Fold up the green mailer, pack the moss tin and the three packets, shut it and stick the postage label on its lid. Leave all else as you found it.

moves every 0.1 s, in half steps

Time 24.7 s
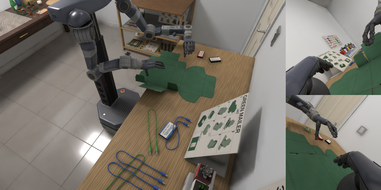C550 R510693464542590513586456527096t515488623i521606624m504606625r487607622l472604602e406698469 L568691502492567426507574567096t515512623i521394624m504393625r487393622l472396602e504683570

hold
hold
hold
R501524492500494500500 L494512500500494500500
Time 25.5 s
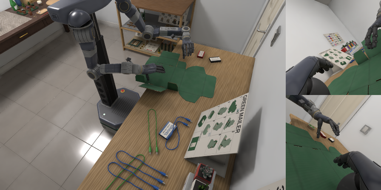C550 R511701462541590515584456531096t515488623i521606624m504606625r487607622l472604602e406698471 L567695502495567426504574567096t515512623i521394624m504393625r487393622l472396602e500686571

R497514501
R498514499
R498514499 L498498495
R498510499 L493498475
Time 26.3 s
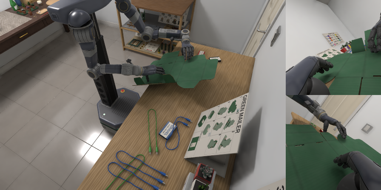C550 R511704462539591515585458532096t516487623i521606624m504606625r487607622l472604602e405698473 L565695491495567426504574567096t514512623i521394624m504393625r487393622l472396602e499687567

R507510503492500525500 L494500489t501500500
R509510504490500530500
R509508504487500532500e538476384
R507510503487500532500e550470397 Lt501500500
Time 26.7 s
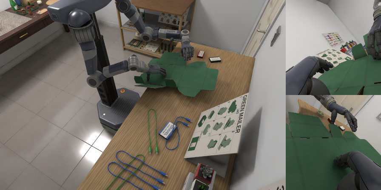C550 R513706462516598506592483535096t516487623i521606624m504607625r487607622l472604602e411695450 L564695490496567426504574567096t515513623i521394624m504393625r487393622l472396602e499687567

R507512503488500530500t499502500 L498492499
R507512503488500530500t498502500 L491472490t501499500
R504514501489500528500 L486452477
R499512502494500519500 L479454461t501499501
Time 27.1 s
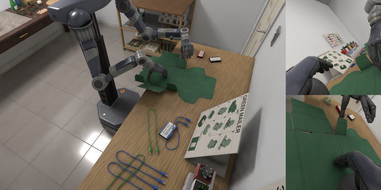C550 R514706463497600498594503535096t515489623i521606624m504606624r487607622l472604602e423688436 L562688487496567426504574567096t515513622i521394624m504393625r487393622l472396602e499687567

L480468449
Rt501499500m500500502 L479488440t501498501
L480504436
L481522441
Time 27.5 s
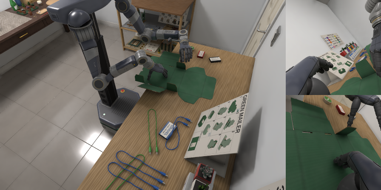C550 R514706463497600498594503535096t515488623i521606624m505606624r487607622l472604602e425688435 L558686474496567426504574567096t516513623i521394624m504393625r487393622l472396602e498687563

Rm499500502 L481536449t501498500
L484550464t500498500
Rm499500502 L490550477t500498500e493502495
Rm499500502 L501512498t500498500
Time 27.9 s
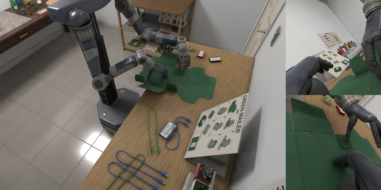C550 R514706463498600498594503535096t515488623i521606624m504606625r487607622l472604602e424688435 L555695467496567426504574567096t516509623i521394624m504394625r487393622l472396602e496688560

Rm499500502 L507468520t500499500
Rm499501502 L509442536
R496514500 L508436551t500499500
R497490501498496510500m499501502 L502438565t500502500
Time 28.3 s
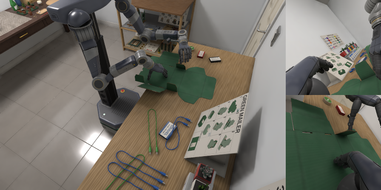C550 R514706463497600498594504535096t515488623i521606624m504607626r487607622l472604602e424688435 L557683476496567426504574567096t516508623i521394624m504394625r487393622l472396602e497688563

R500466500499492508500 L490444574497500501500t499503500
R508464497501476503500 L469462578496496500500
R513480494503460499500m500500499 L447480580494494500500t500502500
R516494493503454497500 L435490577492494499500
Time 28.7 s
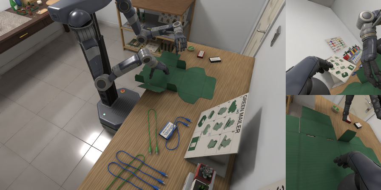C550 R516701462496600498584505555096t515488623i521606624m503607626r487607622l472604602e430683430 L550676493499564423501577564096t515512623i521394624m504394625r487393622l472396602e488692568

R516500491503454497500 L434494575492494499500
R519506490503454497500m501500499 L435496575493494501500
R519510490504456495500 L437498576493494501500
R516520491504462495500 L435500575493494501500
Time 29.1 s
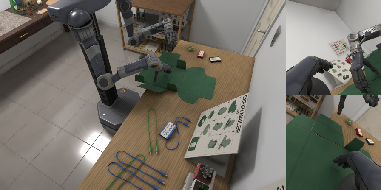C550 R520702460499600499564502577096t515488623i521606624m504607625r487607622l472604602e436677426 L538675507503560420498580560096t515513623i521394624m504394625r487393622l472396602e470697568

R510530496501470496500 L434506573491496501500
R503536497501484498500e505496498 L436528563492496499500
R500536500 L439552549492496499500
R498526499 L442568537493496501500
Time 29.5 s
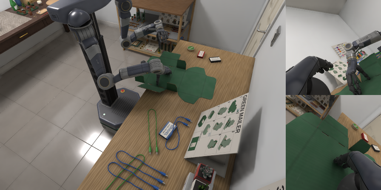C550 R522707459502600502552497585096t515487623i521606624m505607624r487607622l472604602e438676426 L522683522508555417496584554096t515513623i521394624m504394625r487393622l472396602e453698562

R496524500 L446576532493498501500
Rm499500502 L451578532492498499500
L454572529492496499500
L470546516
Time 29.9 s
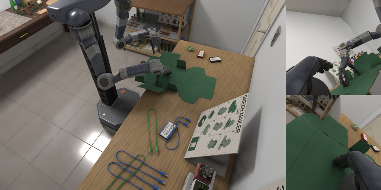C550 R522707459502600502552497585096t515487622i521606624m505606624r487607622l472604602e437676426 L512698528511549414494587549096t515513623i521394624m504394625r487393622l472396602e441695555

Rt500501500m499500502
Rt500502500
Rm499500502
Rt501502501
Rt501503501
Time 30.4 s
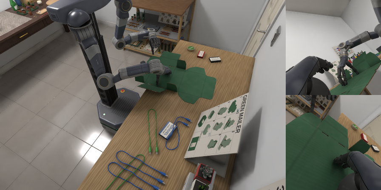C550 R522707459503600502552497585096t515487622i521606624m504607625r487607622l472604602e437677426 L511699528510550414495587550096t515513623i521394624m504394625r487393622l472396602e441695554

Rt501504501m498499502 L504502501
Rt501505501 L506502500
hold
R499524502m498499502
hold
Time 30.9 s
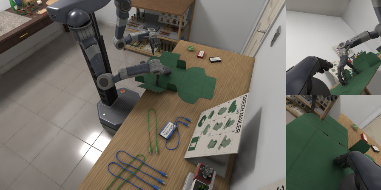C550 R522707459503600502552497586096t515488623i521606624m504607625r487607622l472604602e438676426 L512699528510550414495587550096t515513623i521394624m504394625r487393622l472396602e441695555

Rm498498502
hold
hold
hold
hold
Rm498497502
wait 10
Rm497496501
hold
hold
hold
hold
hold
Rm498496502
hold
hold
hold
hold
Rm498496503
hold
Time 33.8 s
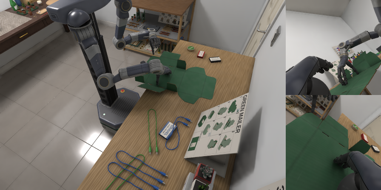C550 R522707459502600502551497586096t515488622i521606624m504607625r487607622l472604602e438676426 L512699528510550414495587550096t515513623i521394624m504394625r487393622l472396602e441695555

hold
L499516480500504500500
L497528460500506500500e491498494
L493520448
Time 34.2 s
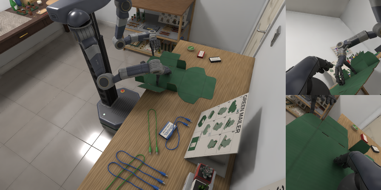C550 R522707459503600502551496586096t515488622i521606624m504606626r487607622l472604602e437677426 L511702524508550414496587550096t515513623i521394624m504394625r487393622l472396602e440695554

L492502445
L493478458
L501460477502500501500
Rm498496501 L509448484504500501500t499498501
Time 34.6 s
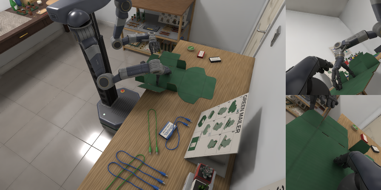C550 R522707459503600502551496586096t515488622i521606624m504607626r487607622l472604602e438677426 L510699516508550414496586550096t516514622i521394624m504394625r487393622l472396602e436694553

L511444478506500500500t499497501
L506448468508500501500t498497501
L500456457510500502500
L493468448510500502500
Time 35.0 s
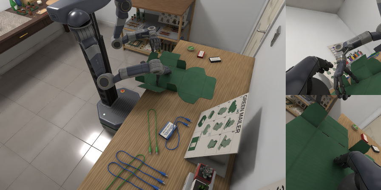C550 R522707459502600502551497586096t515488622i521606624m504607625r487607622l472604602e438676426 L511687508507556418495583556096t515512623i521394624m504394625r487393622l472396602e436694555

L486480443509500499500
L481498441509498499500
L476514441508498501500t500497501
Rm498496502 L478528448508500501500
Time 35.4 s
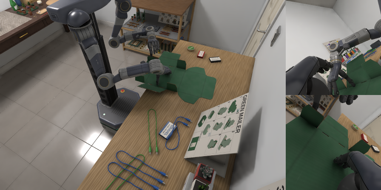C550 R522707459502600502551497586096t515488622i521606624m504607625r487607622l472604602e438676426 L506686496507563422494578562096t514513623i521394624m504394625r487393622l472396602e432693557

L482542454508500501500e477490497
L487552462506500500500t501498501
L494548476504500500500
L502508501500500500500t502499500
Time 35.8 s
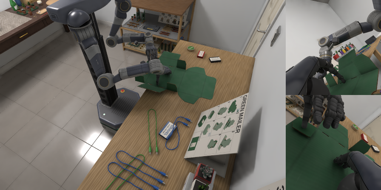C550 R522707459502600502551497586096t515488622i521606624m504607625r487607622l472604602e438676426 L503695488507567426495575566096t514510624i521394624m504394625r487393622l472396602e428691557

L509464525496498500500t502501500
L516440545492498499500
L520434558492496499500t501502499
L527442573491494501500t500501500
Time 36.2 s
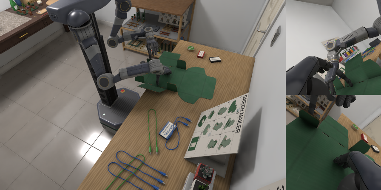C550 R522707459502600502551497586096t515488622i521606624m504607625r487607622l472604602e438676426 L506684496509563423494577563096t516511623i521394624m504394625r487393622l472396602e430692556

L531458584489492500500t499501500
L540490589484490498500
Rm498495503 L547526588480488496500
L543558571475486497500
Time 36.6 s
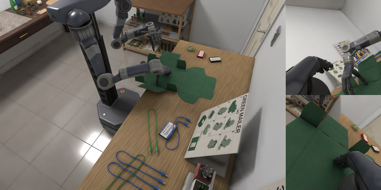C550 R522707459502600502551497586096t515488622i521606624m504607625r487607622l472604602e438676426 L514681515516554417491584553096t515512623i521394624m504394625r487393622l472396602e436694554

L534580550476488495500
L525586525483490495500e510502491
L523576503490494498500
L528552483496498500500
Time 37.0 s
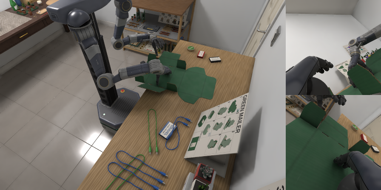C550 R522707459503600503551496586096t515488622i521606624m504606626r487607622l472604602e438677426 L520697521524541412490591540096t515512623i521394624m504394625r487393622l472396602e438694553

L535526471
L536500469
Rm499496501 L535480473504500501500
L524460477508502501500
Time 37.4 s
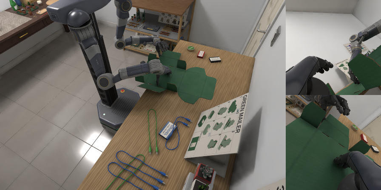C550 R522707459503600502552496586096t515488622i521606624m503606626r487607622l472604602e438677426 L527698515523541412489591540096t516516622i521394624m504394625r487393622l472396602e443696557

L512448477512506503500
L504444469514508503500t499494502
Rm502496502 L499444461514510503500t498493502
L492450456510510502500t497492503
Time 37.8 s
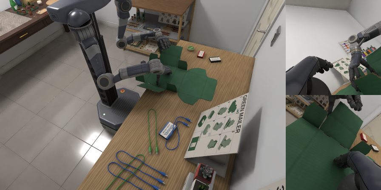C550 R523707459503600502553497585096t516489623i521606624m501607625r487607622l472604602e438676426 L528687509517551416490586550096t517516621i521394624m504394625r487393622l472396602e446697560

L487458452504510500500t497492503
Rm503496502 L481468449500508500500t498493502
Rt499504501m504496502 L479480455500508500500
L487500499
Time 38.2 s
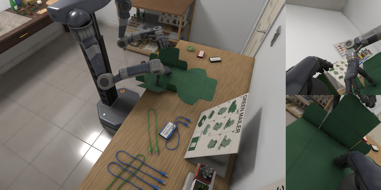C550 R523707459503600502553497585096t516489623i521606624m502607625r487607622l472604602e438676426 L524681499511554416493584553096t513511623i521394624m504394625r487393622l472396602e448697562

Rm504495502 L496514548t501497501
Rt498504500 L484516567504496501500t502499500
Rm504495502 L468506558514492503500t502501500
L469476524525486508500t503501500
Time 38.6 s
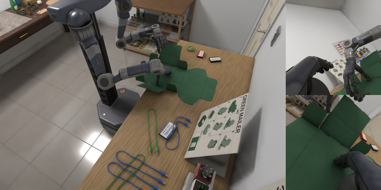C550 R523707459503600502553497585096t517489622i521606624m503607625r487607622l472604602e438677426 L522683509512556418492583555096t514508624i521394624m504394625r487393622l472396602e443696558

Rt497504501 L480452490529480514500t501503499
Rm505494502 L500450474525478525500t500503499
Rt497503501 L516462470516480535500
L528474468509482538500
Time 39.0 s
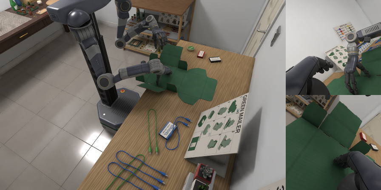C550 R523707459503600502553497584096t516489622i521606624m503607625r487607622l472604602e438676426 L520674506512573433469567567096t515511623i521394624m504394625r487393622l472396602e445697561

Rt496504500m505494501 L532482470506482539500t500501500
L532486470503482540500
Rm505494502 L530488469503482542500
L529492471503482542500
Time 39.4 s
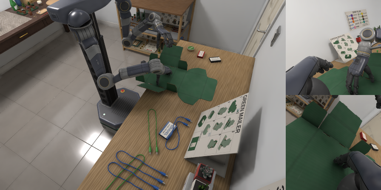C550 R523707459502600501554498584096t516489622i521606624m504608624r487607622l472604602e438676426 L526671499497577437442550564096t515513623i521394624m504394625r487393622l472396602e461698566

L528492473503482540500
Rt495504501m504492502 L526494472503482540500e571488516
L526494474501482539500
L525496475503482542500
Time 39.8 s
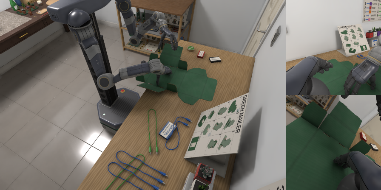C550 R523707459502600502554497584096t516488622i521606624m504607625r487607622l472604602e438676426 L532670493482576437422528556096t515512623i521394624m504394625r487393622l472396602e476696569

L521498474503484542500
Rm504493503 L519498473503484540500
L517498473503482540500
Rt495505501 L517498474503482540500
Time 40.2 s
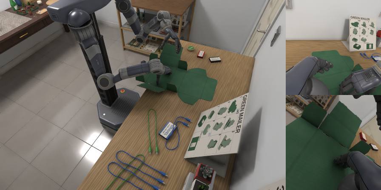C550 R523707459503600502554497584096t516488622i521606624m504607625r487607622l472604602e437677426 L535669487467569436411499545096t515512623i521394624m504394625r487393622l472396602e489692568

L515498478502484538500
Rt495504500 L510500487501490524500
hold
Rt495505501
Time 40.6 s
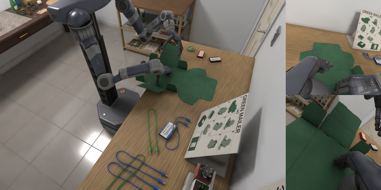C550 R523707459503600502554497584096t516488622i521606624m504607625r487607622l472604602e437677426 L537669484459563434409482538096t515512623i521394624m504394625r487393622l472396602e495689566

Rt495505501
Rm504492502
hold
hold
L497500501
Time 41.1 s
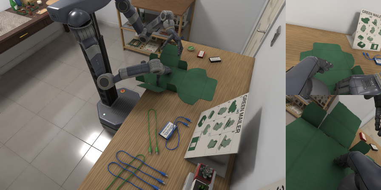C550 R523707459503600502554497584096t515488622i521606624m504606625r487607622l472604602e437677426 L537669484460563434409482538096t515512623i521394624m504394625r487393622l472396602e495689566

hold
hold
Rm505492502
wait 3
Rt495504500
hold
hold
Rt495505501
hold
hold
Rm504492502
hold
Rt495505500
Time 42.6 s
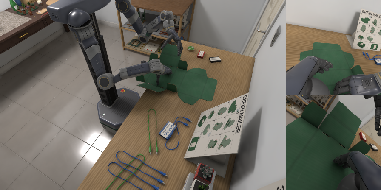C550 R523707459503600502554497584096t515489622i521606624m504606625r487607622l472604602e437677426 L537669484460563434409482538096t515512623i521394624m504394625r487393622l472396602e494689566

hold
hold
Rt495504500
hold
hold
hold
Rt496504501
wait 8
Rt497504500
hold
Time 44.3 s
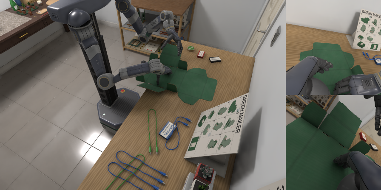C550 R523707459503600502554497584096t515489623i521606624m504606625r487607622l472604602e437677426 L537669484460563434409482538096t515512623i521394624m504394625r487393622l472396602e494689566

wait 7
Rm504491503
hold
Rt497504501
hold
Rm504491502
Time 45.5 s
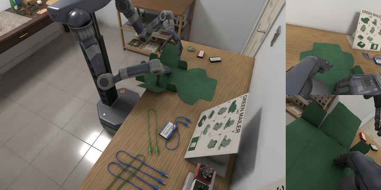C550 R523707459503600502554497584096t515488622i521606624m504606626r487607622l472604602e437677426 L537669484460563434409482538096t515512623i521394624m504394625r487393622l472396602e494689566

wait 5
Rm504492501
Rt498504500
hold
hold
Rt498504501
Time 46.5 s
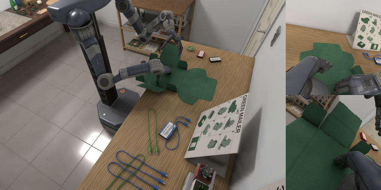C550 R523707459502600502553497585096t515488622i521606624m505606624r487607622l472604602e438676426 L537669484460563434409482538096t515512623i521394624m504394625r487393622l472396602e494689566

hold
Rm503491503
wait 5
Rm503492503
hold
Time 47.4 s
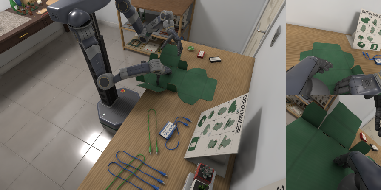C550 R523707459503600502553497585096t515489622i521606624m504606625r487607622l472604602e437676426 L537669484460563434409482538096t515512623i521394624m504394625r487393622l472396602e494689566

hold
Rm503492502
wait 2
Rt499504501
Rt499504500m502493502 Li500499500
Lt500504499i500494498m500498499r500499500
Lt499512494i500487493m500490494r500494497l500497498
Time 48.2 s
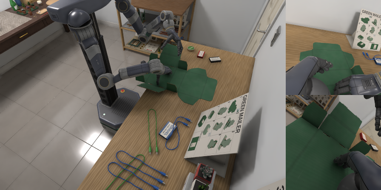C550 R523707459503600502553497585096t515489622i521606624m504607625r487607622l472604602e437677426 L537669484460563434409482538096t515515622i521391623m504392625r487392621l472396602e494689566

Lt499518489i500482489m500486491r500488492l500493495
L500500500t501518487i500481485m500480485r500480486l498485488
Lt504513489i500488489r500485489l498484486
Rt499503501 Lt503507493i500493493m500491492
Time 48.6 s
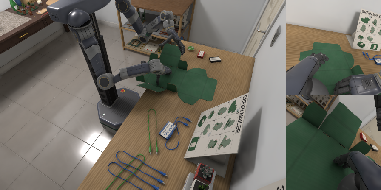C550 R523707459503600502553497585096t515489622i521606624m504607625r487607622l472604602e437676426 L537669484460563434409482538096t517535608i521372608m504372610r487373608l470380590e494689566

Lt498503497m500496497r500495495
Li500499499l499496495
Rm502493502 Lt498500499r500497497
L503502499t500497502i500504503m500503503r500503503l501504504
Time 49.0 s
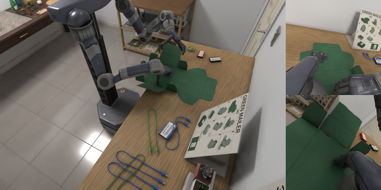C550 R523707459503600502553497585096t515488622i521606624m504606625r487607622l472604602e437677426 L537669484460563434409482538096t515536606i521370607m504370608r487370605l470376585e494689566

L530518490503502503500t501495504i500505504m500505504r500504504
L562538480505504509500m500505504r500505504l502504505
Rm503493501 L574552476504506510500t500497503i500504503m500505504r500505504
Rt500503500 L569558478504504510500t500498503i500504504m500504504r500504504
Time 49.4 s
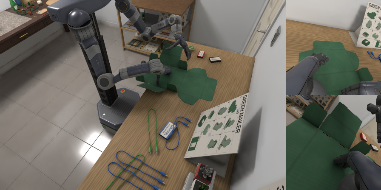C550 R523707459503600502553497585096t515488622i521606624m504606625r487607622l472604602e437676426 L549678480453562437412475541096t515531611i521376611m504376614r487376610l472382592e500686564

L548564483503502508500t500497502
L527570487502500505500t500497502
L513572490502498505500t500497502i500502501m500502501r500501500
Rm502493503 L503568493502498505500t500501500i500501500m500501500e488508502
